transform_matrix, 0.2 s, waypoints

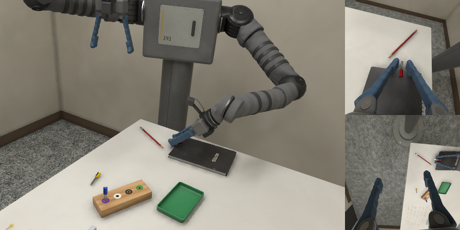R 354 -217 324, 0 0 -100, 13 99 0, 124. L 425 43 23, -22 -67 -71, -95 31 0, 22. Camera 1349 80 574, -90 -5 -44, -10 99 9
right matrix: -0.991 0.131 0.000 0.354 0.131 0.991 0.002 -0.217 0.000 0.002 -1.000 0.324; gripper: 0.124
left matrix: -0.219 -0.951 -0.217 0.425 -0.679 0.308 -0.667 0.043 0.701 0.001 -0.713 0.023; gripper: 0.022

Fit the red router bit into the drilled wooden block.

right matrix: -0.991 0.131 0.000 0.354 0.131 0.991 0.001 -0.217 0.000 0.001 -1.000 0.324
left matrix: -0.198 -0.951 -0.236 0.426 -0.618 0.308 -0.723 0.043 0.761 0.002 -0.649 0.022
